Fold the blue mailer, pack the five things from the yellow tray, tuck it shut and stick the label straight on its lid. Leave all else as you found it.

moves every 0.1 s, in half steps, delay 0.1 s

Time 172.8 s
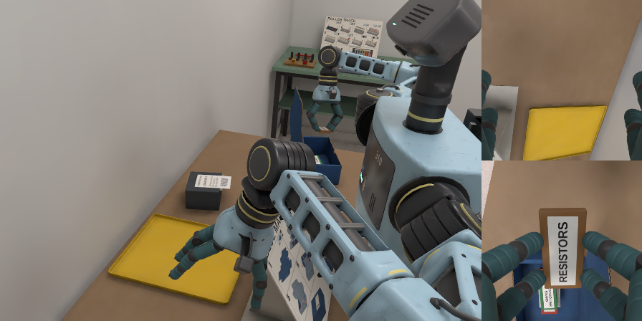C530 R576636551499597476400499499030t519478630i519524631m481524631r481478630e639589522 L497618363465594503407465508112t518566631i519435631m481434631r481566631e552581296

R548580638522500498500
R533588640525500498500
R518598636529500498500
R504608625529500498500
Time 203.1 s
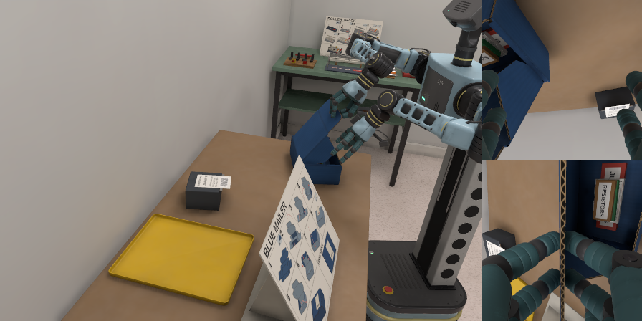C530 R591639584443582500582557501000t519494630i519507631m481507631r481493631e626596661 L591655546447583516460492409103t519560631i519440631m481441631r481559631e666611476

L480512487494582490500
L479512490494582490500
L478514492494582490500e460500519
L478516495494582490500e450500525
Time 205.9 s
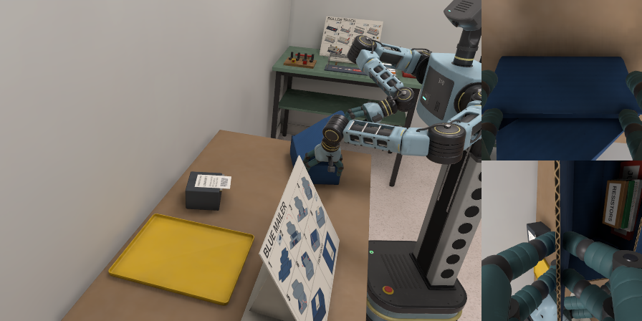C530 R602649584411547500546589500000t519493631i519506630m481506631r481492631e626598652 L580679557500590544400500500104t519560631i519440631m481438630r481561631e644620493

R482512502501502564500i500483491m500480488r500517491
R489530502499502562500 Lm500506503r500498502
R491544501498500556500t500516492i500485492m500482490r500519490e511540421
R489548502499500546500e515540426 Lr500497502
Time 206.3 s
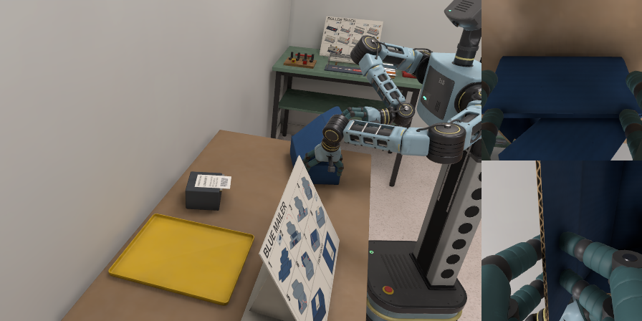C530 R598647584401515500515599501000t519491632i519505629m481504630r481490632e627598643 L580679557500590544400500500104t519560631i519440631m481439631r481561631e644620493

R484552501499500532500t500517492i500486494m500484492e515534438 Lm500505502r500496501
R477550501499500520500e511536457
R470550498t500517493i500485493m500483492r500521489e500542488 Lm500504501r500493502
R469542496e495542503 Lr500491502
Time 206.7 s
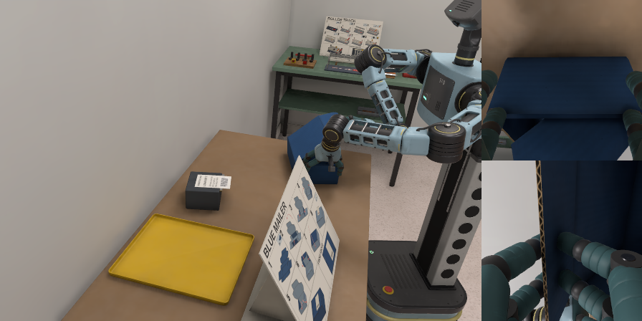C530 R598654585400493500493600500000t519490632i519503629m481503629r481490632e629603632 L580679557500590544400500500104t519560631i519440631m481441632r481565630e644620493

R475530497i500484491m500483491 Lr500490503
Rt500515493i500482489m500481489 Lm500502501r500489503
Lm500503501r500489503
Lr500488503
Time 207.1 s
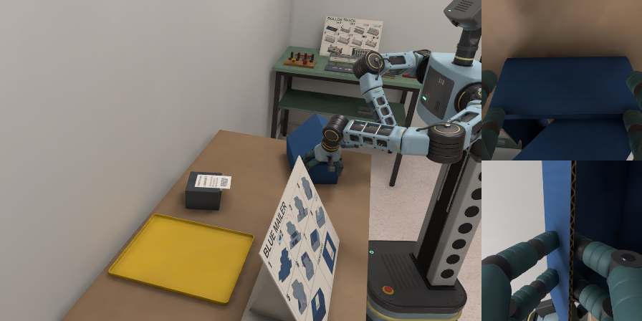C530 R595658585400490501490600500000t519492631i519506631m481505631r481491631e629609633 L580680557500590544400500500104t519560631i519440631m481440632r481564630e644620493

Rr500519491 Lm500503500r500487503
Lr500487503
R490508499500496493500t500507497i500490495m500489495r500510496 L505520504r500486503
R482516502500492486500t500500501i500499500m500499500r500500499e488502534 L505522504r500485504
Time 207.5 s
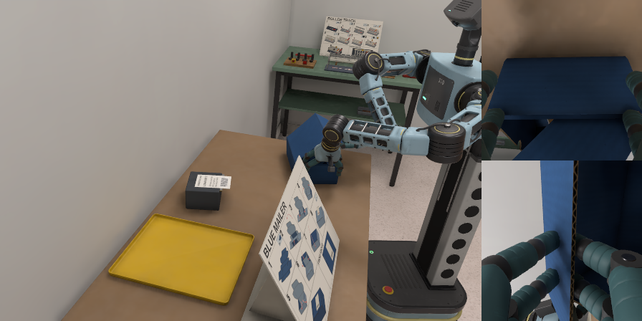C530 R595659585400490500490600500000t519492631i519506631m481505631r481491631e629609633 L580680557499590543400499500104t519560631i519440631m481440631r481564630e644620493

R479522504500490478500t500498500i500502500m500502500r500498500e484500549
R479526504501492471500t500496500i500504500m500504500r500496500e485504550 L503522505m500504502r500484504
R483524504500496467500t500491499i500510499m500511499r500491500e487494546 Lr500483504
R487524501501498464500t499479499i500523498m500524498r500479499e489488543 Lr500482504
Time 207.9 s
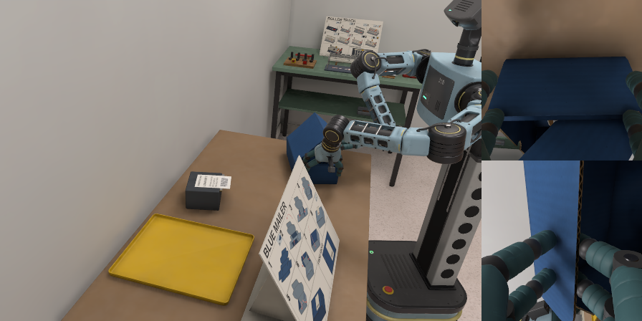C530 R593661585400497497497600500005t519489632i519509632m481509632r481487632e627609638 L580680557499590544400499500104t519560631i519440631m481440630r481564630e644619493

R489520502501498461500t499478498i500524497m500525497r500479498e494484535
R492518503501498461500t499481498i500514499m500514499r500482497 Lr500482504
R497514502503500460500i500504500m500503500r500490497
R497512502503500460500t500499499i500495500m500495500r500501499 Lm500506503r500481505
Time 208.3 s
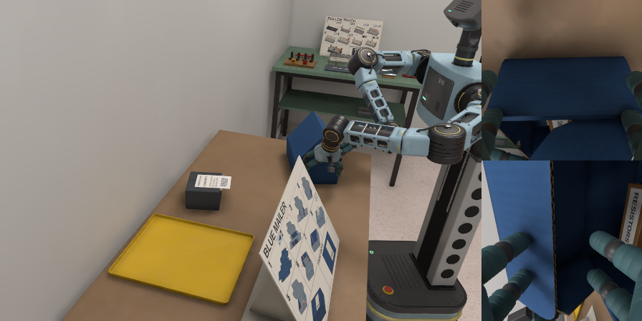C530 R592665585402518496518598501052t518464630i519532630m481533630r481463631e626607643 L580680557499590544400499499104t519560631i519440631m481438630r481562630e644620493

R502506503502500458500t500509500i500491499m500491499r500512500
R511500502502500458500t500511501i500491499m500491499r500516501 Lm500507503r500480505
R524490504501500457500t500511501i500492499m500492499r500515500
R534480504501500454500t500510500i500492499m500492499r500514499
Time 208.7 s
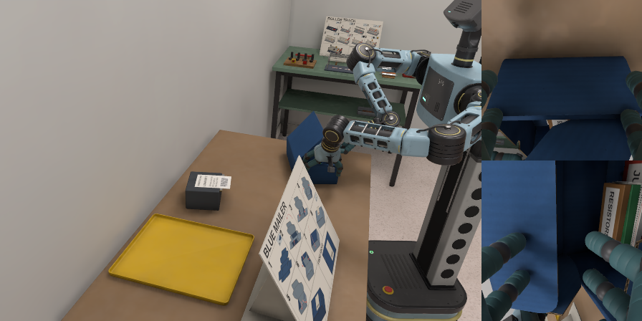C530 R593666585408538496538593502043t518466630i519525630m481526630r481465630e625604649 L580680557499590544400499499104t519560631i519440631m481438631r481562631e644620493

R538470504502500451500t500510499i500492498m500492498r500514498 Lm500508502r500479504
R535464503503500448500t500509499i500493498m500493498r500513498
R533446503502500444500t500507499i500494498m500494498r500510498 Lm500509502
R531420504501500435500t500503499i500497499
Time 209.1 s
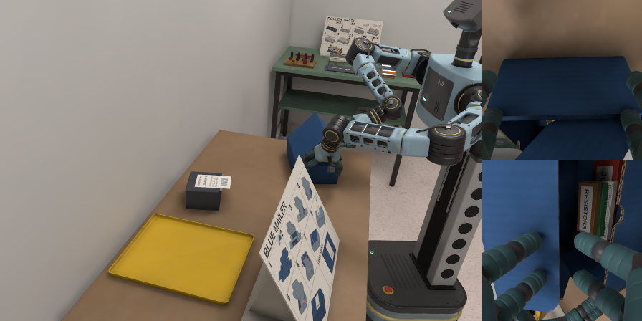C530 R598664585418557497557582503025t518476630i519518629m481518629r481479629e625601656 L580680557498590544400499499104t519560631i519440631m481438631r481562631e644620493

R521402503502500430500t500490502i500515503m500515503r500485503 Lr500478504
R503394501502500425500r500480503 Lm500510502
R473404498502498422500m500514503r500485503
R440424496501498421500r500495501e500486478 Lm500511503r500477504
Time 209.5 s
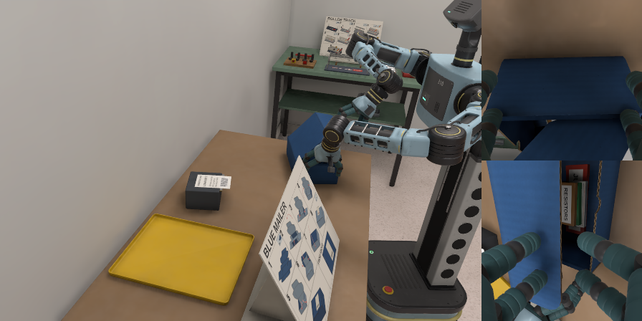C530 R602650586445584499584555503035t518473631i519524630m481524630r481475630e626596662 L580680557498590544400498499104t519560631i519440631m481438631r481562631e645620493

R410450496499498425500e496496446 L508522505495502496500
R389476493499498432500 Lr500476504
R397506495498500442500 Lm500512503
R425536498499500451500
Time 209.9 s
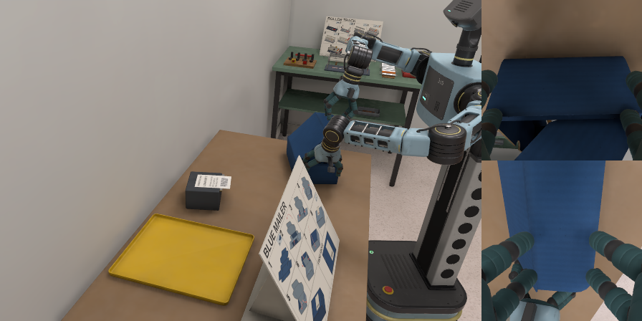C530 R591641585485599501599515504044t518470631i519530631m481530631r481470631e626595656 L580680557498590544400498499104t519560631i519440631m481438630r481562631e645620493

R459548503499500465500 Lr500475504
Lm500513503
R493520504500500493500
Lm500513504r500474504
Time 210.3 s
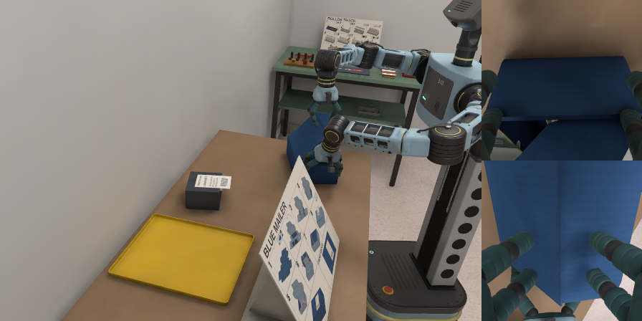C530 R582646585508600500600492505044t518470631i519530631m481530631r481470631e626601643 L580680557498590544400498499104t519560631i519440631m481438630r481562631e645620492

Lm500514504
hold
R501500502 Lr500473504
hold
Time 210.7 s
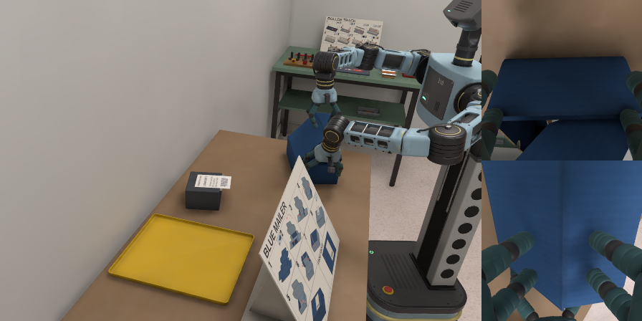C530 R582647585509600501599491505044t518470631i519530631m481530631r481470631e627601642 L580680557498590544400499499104t519560631i519440631m481439631r481562631e645620492

Lm500514503
R499500503 Lm500515503
R498502504 Lr500472504
hold
hold
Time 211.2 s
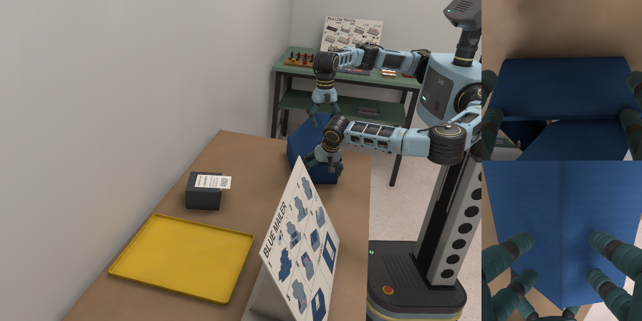C530 R582647585509600501599491504044t518470631i519530631m481530631r481470631e627601642 L580680557498590544400499499104t519560631i519440631m481439631r481562631e645620492

Lr500471504
Lm500516504
hold
R502502503
R515512505500502493500 Lr500471504
R528522503500502488500 Lr500470503
R538534504500502500500 Lm500517503
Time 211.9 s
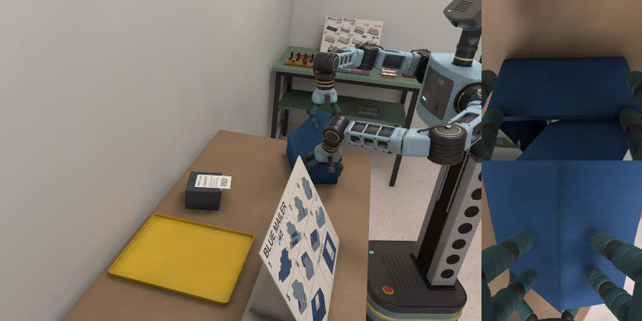C530 R583648585510599501599489504044t518470631i519530631m481530631r481470631e626602642 L580680557498590544400499499104t519560631i519440631m481439631r481561631e645620492

R543540504500502519500
R541542505499500536500 L507522507
R537538505498500544500e495492570 Lr500472503
R528534506497500547500
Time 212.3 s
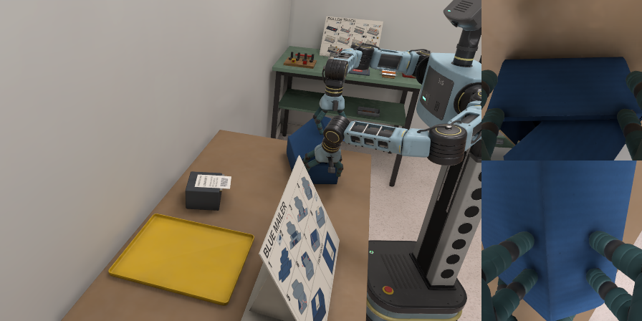C530 R589654585500600501600500503044t518470631i519530631m481530631r481470631e625604650 L580680556498590544400498499104t519560631i519440631m481440631r481559631e645620492

R518530505495500548500
R508530505497498547500
R498532501497498547500
R487538501497500540500 Lr500473504
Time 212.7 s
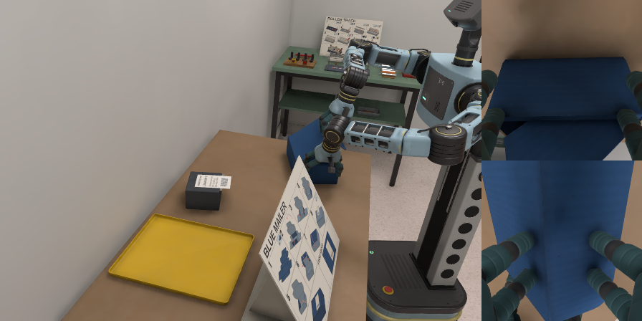C530 R591659585473596499596527503044t518470631i519530631m481530631r481470631e625602659 L580680556498590544400498499104t519560631i519440631m481440631r481559631e645620492

R479542501499500532500
R481534503
Lm500516503
R492510503 Lr500473504
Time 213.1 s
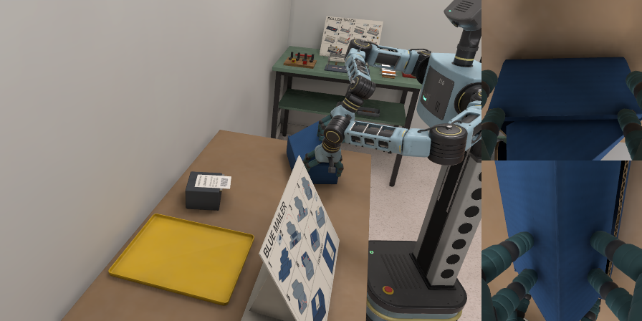C530 R588664585458591499590542503045t518470631i519531631m481531631r481470631e625603660 L580680556498590544400498499104t519560631i519440631m481440631r481559631e645620492

Ri500499501m500498500
hold
Ri500498501
R499508503500500507500 Lr500474503
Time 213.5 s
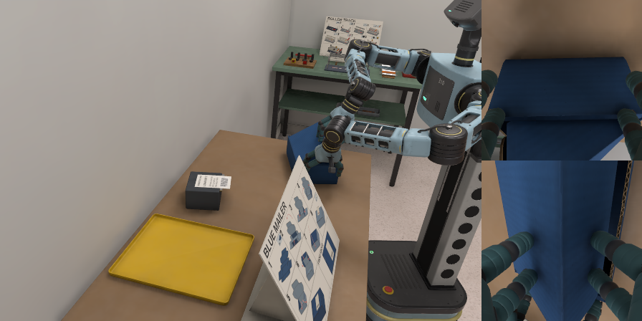C530 R588665585457590499590543503045t518470631i519531631m481531631r481470631e625603660 L580680556498590544400498499104t519560631i519440631m481440631r481559631e645620492

R507520503499500520500
R517530504499500532500i500498500m500497500
R524534504498500537500
R527530504499500524500e500500488 Lm500508502
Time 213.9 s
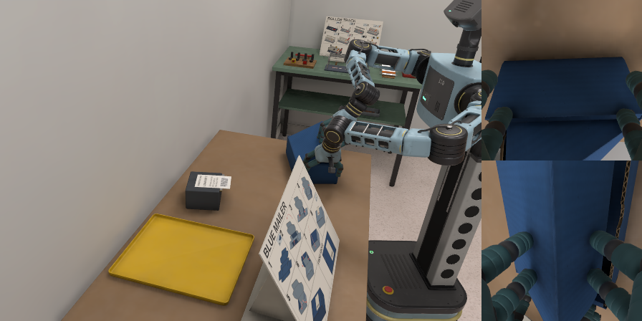C530 R589668585448585499585552503045t518469631i519530632m481530631r481469631e625603660 L580680556497590544400497499104t519560631i519440631m481448633r481559631e645620492

R525520503500500500500i500498499 Lm500505501r500476503
R521512503499500477500 Lm500502501
R520510501501500461500r500503499 Lm500500501
R518512503501500457500t500503500i500501500m500501500 Lm500499500r500477503
